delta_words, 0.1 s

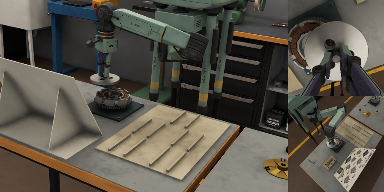R -132 520 1494, 0 100 0, -58 0 81, 14. Base. Camera 655, 2 38 92, 100 -5 0

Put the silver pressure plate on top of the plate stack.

R right 30 down 4 near 34 cw 5 close 14
